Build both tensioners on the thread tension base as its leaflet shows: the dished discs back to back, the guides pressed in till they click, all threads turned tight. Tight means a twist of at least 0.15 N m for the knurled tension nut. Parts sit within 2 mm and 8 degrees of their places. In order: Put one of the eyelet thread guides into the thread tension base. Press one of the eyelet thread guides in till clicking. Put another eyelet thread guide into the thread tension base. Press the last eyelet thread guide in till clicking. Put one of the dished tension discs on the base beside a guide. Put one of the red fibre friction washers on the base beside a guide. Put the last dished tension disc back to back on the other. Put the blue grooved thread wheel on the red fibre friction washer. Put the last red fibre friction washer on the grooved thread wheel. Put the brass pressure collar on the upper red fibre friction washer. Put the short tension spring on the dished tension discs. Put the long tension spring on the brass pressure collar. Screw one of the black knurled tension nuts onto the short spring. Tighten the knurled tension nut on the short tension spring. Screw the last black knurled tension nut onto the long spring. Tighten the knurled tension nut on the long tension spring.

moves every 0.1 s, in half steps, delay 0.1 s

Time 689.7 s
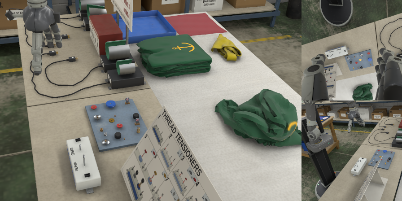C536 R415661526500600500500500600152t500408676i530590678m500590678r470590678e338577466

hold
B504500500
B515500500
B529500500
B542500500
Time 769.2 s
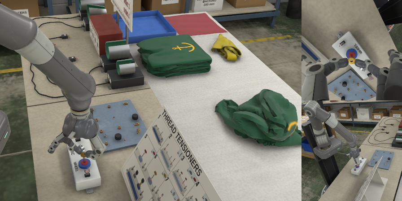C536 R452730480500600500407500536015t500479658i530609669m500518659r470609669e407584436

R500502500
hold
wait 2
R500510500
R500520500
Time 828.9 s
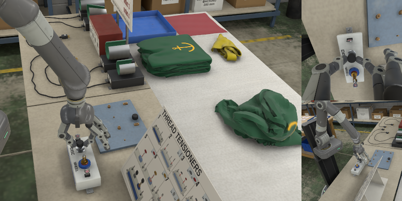C536 R445733498500600500599500517023t500475676i530600674m500522678r470595676e403582463

Rt500498500
Ri500504497m500502500r500505497
Ri500513492m500502500r500517491
Rt500499500i500515490m500502500r500520488
Ri500515489r500516490
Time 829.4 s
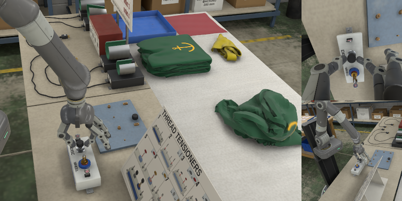C536 R445733498500600500599500517028t500473676i530604672m500525678r470601673e403582463

Ri500513490r500512491
Rr500509494
Rt500503500i500506495m500497500r500508494
R501500503t500505500m500495500
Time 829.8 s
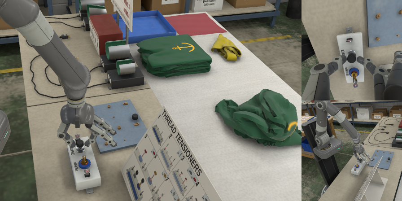C536 R445733498500600500599500517030t500472676i530623659m500526678r470620661e403582463

R500498504
R500498504t500501500m500495500
Rt500503499m500496499
Rt500512496i500495504m500482493r500499500
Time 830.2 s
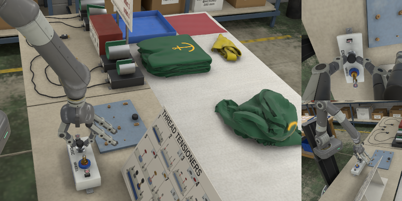C536 R445733498500600500599500517023t500475676i530624657m500522678r470622659e403582463

R500500500500502500500t500521492i500493506m500470486r500496503
R500500500500526500500t500525489i500492506m500466482r500493505
R499500502500552500500i500492506r500494504
R501500503500552500500t500525490i500492506m500466483r500496503
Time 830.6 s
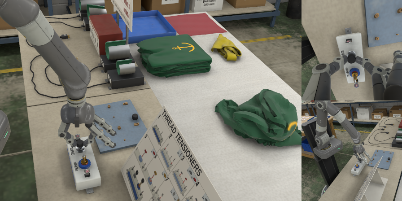C536 R445733498500600500600500508019t500477675i530618662m500519677r470614666e403582463

R501500503500540500500i500492505
R502500501500524500500i500492505r500501499
Ri500492505
Ri500492505
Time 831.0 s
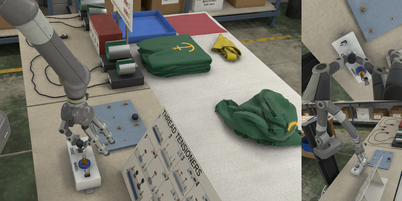C536 R445733499500600500598500479019t500477675i530608669m500519677r470608671e402582465

Ri500492505
Rt500520492i500494503m500472487r500504498
Rt500508497i500501499m500489496r500502499
Rt500499500i500505497m500501500r500501500
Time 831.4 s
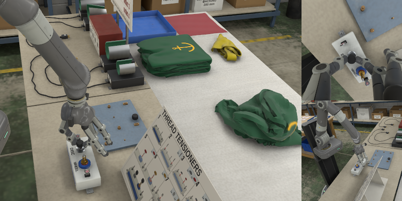C536 R445733499500600500598500479019t500477676i530599674m500519677r470604673e402582465

Rt500498500m500502500
Rt500497500m500503500
R500500500t500497500r500498501
Ri500503498m500502500r500501500
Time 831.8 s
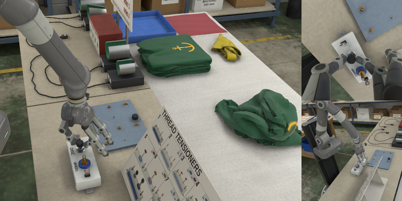C536 R445733499500600500598500478025t500474676i530604672m500522677r470604672e402582465

Rr500500501
Ri500510493m500502500r500511493
Ri500513492r500510493
Ri500512492r500515488
Ri500510493m500501501r500511491
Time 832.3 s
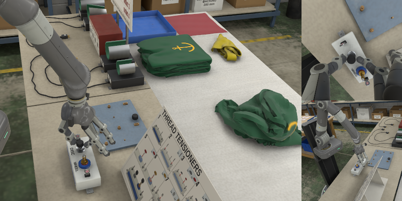C536 R445733499500600500597500478029t500472676i530614666m500525677r470611668e402582465

Ri500505495r500509492
R500498500i500505496
R500486500i500505496r500503497
R500472500500498500500t500499500m500501500
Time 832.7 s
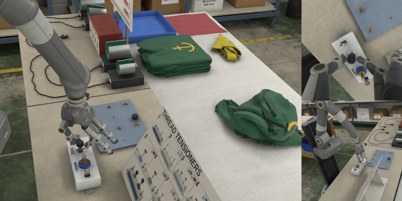C536 R445733499500600500597500478030t500472676i530620661m500526678r470623658e402582465

R502462501500486500500
R506456506500472500500
R511456513500466500500i500501499
R515460519500466500500
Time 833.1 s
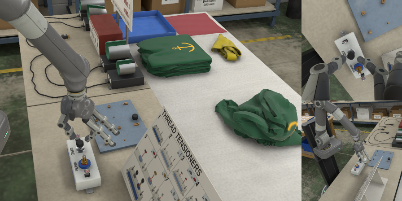C536 R446725499500600500599500489032t500471676i530624658m500527678r470624657e396579462

R521466525499466502500
R525472529499464502500
R528480533500464500500
R528486536500464500500
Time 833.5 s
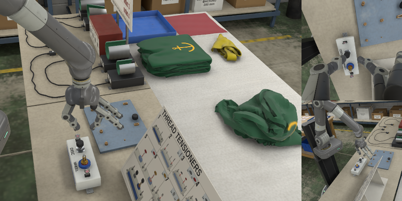C536 R450717505500600500599500516032t500471676i530625657m500527678r470624657e395578462

R528492536500466500500
R530496537500466500500
R530498537500464500500
R530502537500464500500
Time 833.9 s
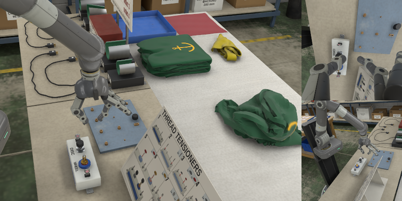C536 R457715513500600500591500542032t500471676i530625657m500527678r470624657e401581464

R530504537500466500500
R529506539501466498500
R530508537501464498500
R530510537500464500500
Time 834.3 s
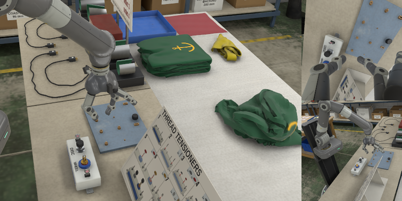C536 R464715521500600500576501566032t500471676i530625657m500527678r470624657e409585467

R530510537500466500500
R528512536501466498500
R528512536503464499500
R528514536502464501500
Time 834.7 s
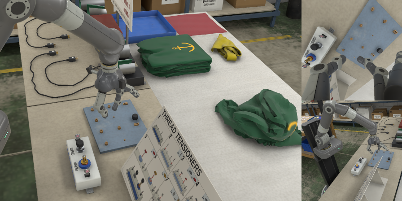C536 R470718529500600499555501584032t500471676i530625657m500527678r470624657e417591470

R529516534500466500500
R528516536501466498500
R527516535501464498500
R528518533501464498500
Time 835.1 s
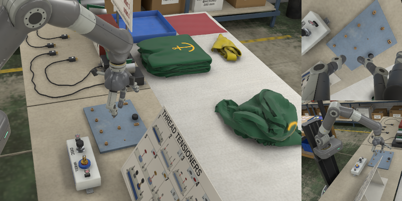C536 R477721537499600500529500596032t500471676i530625657m500527678r470624657e425598473

R528520533501466498500
R527520535501466498500
R528520533500464500500
R528522533500464500500
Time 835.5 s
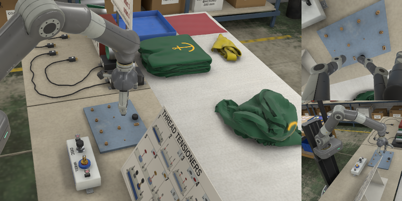C536 R483725545500600500502500600032t500471676i530625657m500527678r470624657e432605478

R526524532501466498500
R526524532501466498500
R524526531501464498500
R523530528501466498500
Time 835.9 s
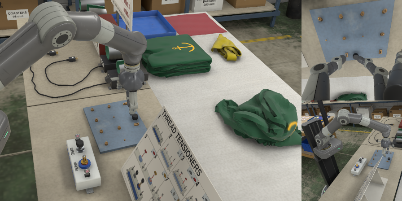C536 R489731552500600499474500597032t500471676i530625657m500527678r470624657e438615482

R518530521500476500500
R511526513502486501500
R504516505
R500506500501498498500
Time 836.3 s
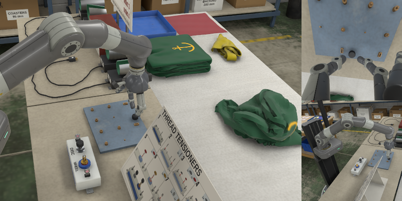C536 R493737557499600500456500590032t500471676i530625657m500527678r470624657e442623486

hold
hold
R501510498
R501520498
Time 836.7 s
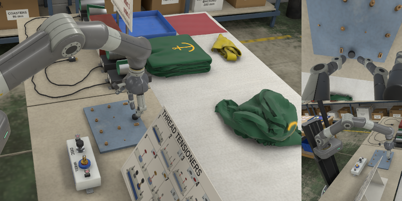C536 R493738558500600500455500589032t500471676i530625657m500527678r470624657e442623486

R500526500
R499528502
R498524499
R500514500t500504500m500495500
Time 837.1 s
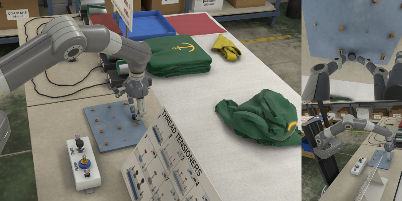C536 R493743557500600500455500589032t500471676i530625657m500527678r470624657e444626487

R500506500t500505500m500494500
Rm500494500
Rt500505500m500494500
Rt500504499i500499500m500493498r500500501
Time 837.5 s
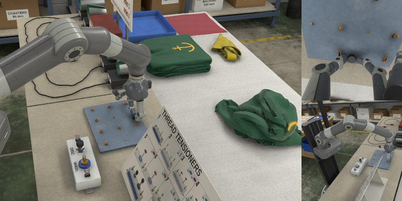C536 R493745557500600500455500589024t500475676i530625657m500522679r470624657e444627487

Rt500512495i500495504m500479491r500496504
Rt500521491i500493506m500467483r500493506
Rt500524489i500492506m500464481r500493506
Ri500492506m500464482r500492506
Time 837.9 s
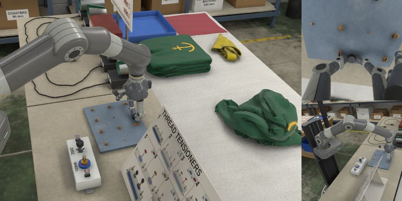C536 R493745557500600500455500589019t500477675i530621660m500520678r470621660e444627487

R498498499t500523490i500492506r500492506
R497488494i500492505r500492506
R494474485500496500500i500492505r500492505
R483464468500486500500i500492505r500492505
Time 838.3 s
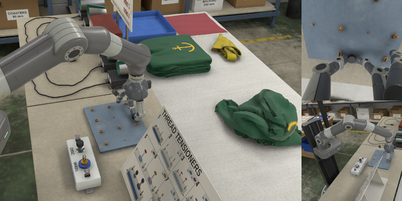C536 R492745557500600500455500589019t500478675i530611668m500520678r470612667e444626487

R472462446500478500500i500492505r500492505e488450446
R464462428500472500500i500492504r500492504
R456462417500470500500i500492504r500494503
R452464413499468502500
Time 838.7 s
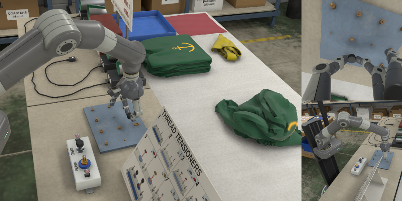C536 R487737546501600500442500581019t500478675i530601673m500520678r470602673e441615476

R451466410499466502500i500496502r500496502
R452470408499466502500
R452472408499466502500
R452472408499466502500
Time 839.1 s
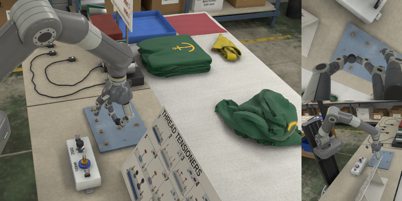C536 R476729526501600500423500564019t500478675i530595676m500520678r470597676e432600460

R452474408499466502500
R452478408499466502500
R450480407499468502500
R452482408499468502500
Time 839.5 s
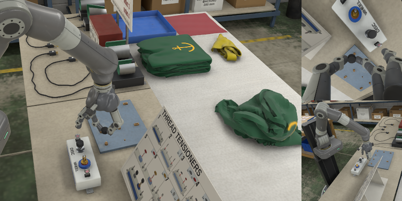C536 R465723506501600501409501541019t500478675i530595676m500520678r470596676e418590447

R452486408499468502500
R456492417499470502500
R464502433499476502500
R478514456499486502500
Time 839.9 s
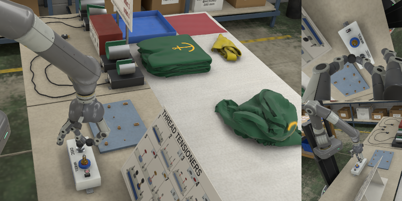C536 R455720486501600501402501518019t500478675i530595676m500520678r470596676e402582438

R491520479499494502500
R497514494
hold
R500500500
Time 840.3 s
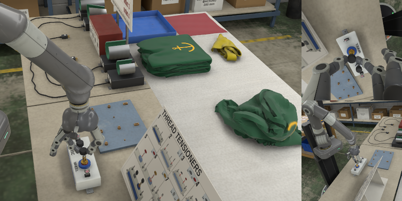C536 R452724480500600501401500511019t500478675i530595676m500520678r470596676e401582436

hold
hold
R500502500
R500502500
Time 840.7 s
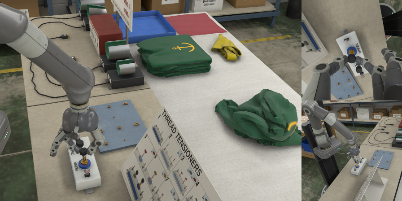C536 R452724480500600500401500511019t500478675i530595676m500520678r470596676e401582436

R502504501
R502508501
R500508500
hold
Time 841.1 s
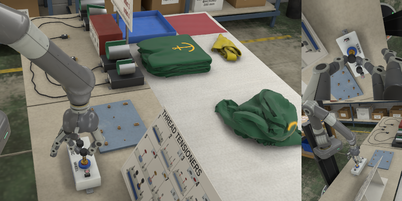C536 R452725480500600500401500511019t500478675i530595676m500520678r470596676e402582436

R500500500
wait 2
R501502498498534499500
R499502497498568499500
R499500497500586500500
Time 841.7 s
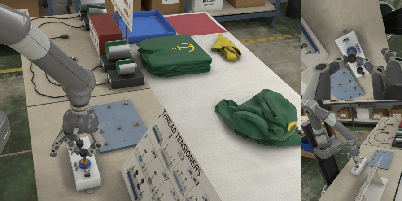C536 R452725480500600500402500522019t500478675i530595676m500520678r470596676e403582437

R499500497500598500500
R499502497500604500500
R498502499500604500500
R498500499500602500500
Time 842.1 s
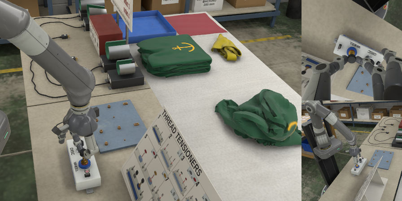C536 R452725480500600500441500581019t500478675i530595676m500520678r470596676e400581443

R498502499500602500500
R500502500498602499500
R500500500498602499500
R500502500500602500500
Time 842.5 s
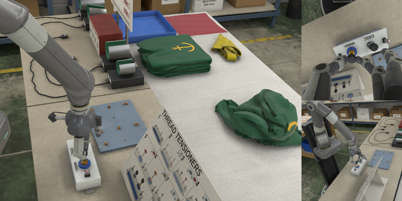C536 R452725480500600500517500599019t500478675i530595676m500520678r470596676e399580448

R500502500500602500500
R500500500500602500500
R500500500500604500500
R500502500500602500500
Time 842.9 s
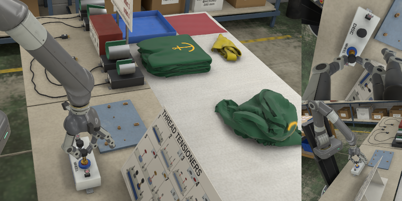C536 R452725480500600500582500557019t500478675i530595676m500520678r470596676e397579452

R502502501500602500500
R502502501500602500500
R502502501500602500500
R502500501500602500500
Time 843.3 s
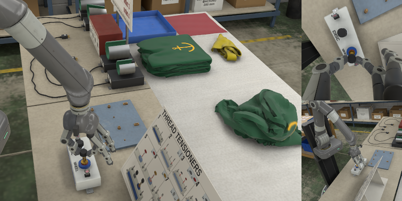C536 R452726480500600500598500480019t500478675i530595676m500520678r470596676e396579455

R502500501500602500500
R503502499500602500500
R503502499500602500500
R503500499500604500500e502498505
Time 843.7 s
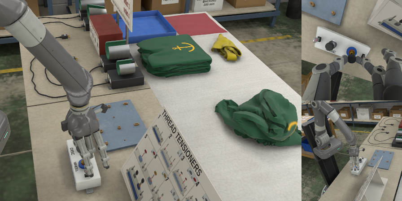C536 R452726480500600500555500417019t500478675i530595676m500520678r470596676e395579458

R503500499501602498500
R503502499501602498500
R503502499500602500500
R501502498500604500500
